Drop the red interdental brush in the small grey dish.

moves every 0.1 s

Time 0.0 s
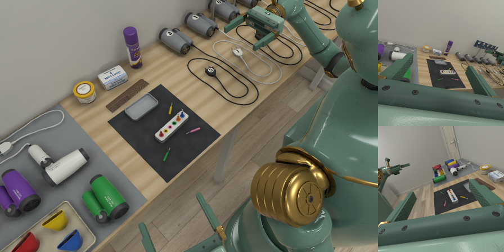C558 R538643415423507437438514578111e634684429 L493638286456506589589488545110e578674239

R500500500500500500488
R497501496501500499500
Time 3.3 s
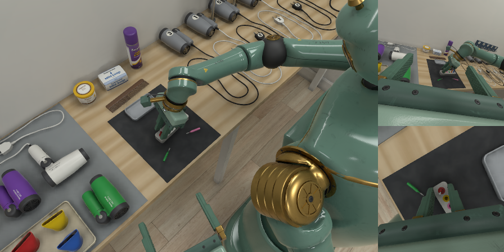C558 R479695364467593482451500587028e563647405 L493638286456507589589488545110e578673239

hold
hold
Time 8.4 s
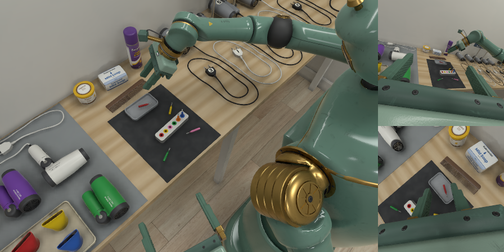C558 R467670396442580485475499597041e568641419 L493638286456506589589488545110e578674239

hold
hold
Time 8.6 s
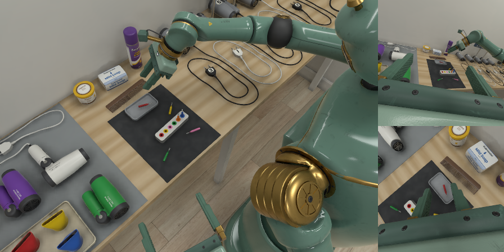C558 R467670396442580485475500597041e568641419 L493638286456507589589488545110e578674239

hold
hold
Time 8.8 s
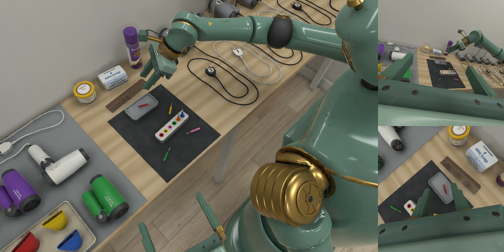C558 R467670396442580485475500597041e568640419 L493638286456507589589488545110e578674239

hold
hold
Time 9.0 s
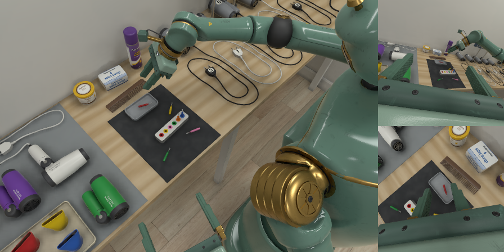C558 R467670396442580485475500597041e568640419 L493638286456507589589488545110e578674239

done
